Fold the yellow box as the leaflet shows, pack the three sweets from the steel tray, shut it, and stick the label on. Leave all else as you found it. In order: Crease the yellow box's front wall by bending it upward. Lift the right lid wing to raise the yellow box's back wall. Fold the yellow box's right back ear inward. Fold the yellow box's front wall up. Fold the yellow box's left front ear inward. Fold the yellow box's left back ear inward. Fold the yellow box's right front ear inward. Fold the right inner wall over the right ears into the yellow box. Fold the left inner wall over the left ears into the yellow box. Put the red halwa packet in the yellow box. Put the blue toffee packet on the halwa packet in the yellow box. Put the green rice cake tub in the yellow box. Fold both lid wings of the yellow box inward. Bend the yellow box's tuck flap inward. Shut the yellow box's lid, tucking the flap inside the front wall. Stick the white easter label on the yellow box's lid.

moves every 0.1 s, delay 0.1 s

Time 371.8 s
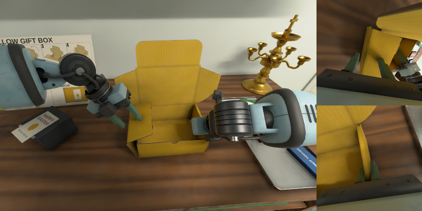C541 R539601333496583555600500508009e617549290 L480585327547588504588453508055e396529275 E492541

hold
hold
L505502501500500499489
L510503501500500497478
L512503502500500497500
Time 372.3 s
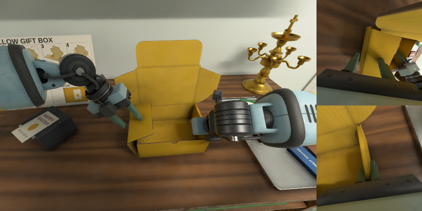C541 R539601333496583555600500508009e617549290 L482586327548587504587452507047e396530275 E492541

L512503502
L511505501499500506506
L508507501499500513509
L506508501498500517500
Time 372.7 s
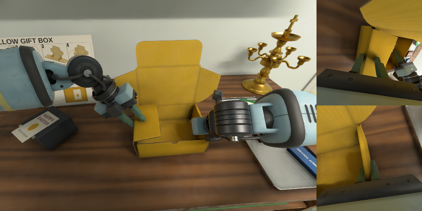C541 R539601333496583555600500508009e617549290 L486586327545589504589455508043e402528279 E492541

L503508501498500519493
L500511501498500519500e532485509
L497514501498500519483e532488508
L494515500498500519500e530492507
